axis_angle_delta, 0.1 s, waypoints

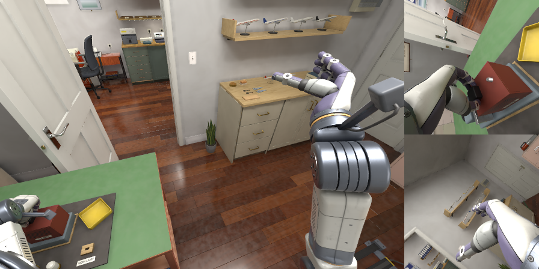R 540 -69 665, 73 66 17, 63 -75 20, 96, tips 15 -12 123, 21 106 124, 4 106 125, -13 107 122, -28 104 102. L 208 713 157, -25 38 -89, -84 -55 0, 29, tips 15 -25 124, 23 -68 125, 6 -68 125, -10 -40 66, -21 -39 59. Base. Camera 132 25 778, 74 23 -63, 30 -96 0

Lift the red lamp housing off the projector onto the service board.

right position: 0.0 0.0 0.0
left position: -0.1 0.0 -0.1; rotation: -0.57 0.82 0.02 0.2; gripper: 1.2; thumb: 0.3 -3.5 -1.4; index: -0.2 1.7 -0.6; middle: -0.1 1.7 -0.8; ring: 0.0 0.0 -0.2; little: 0.0 0.0 -0.2
base: 0.0 0.0 0.0
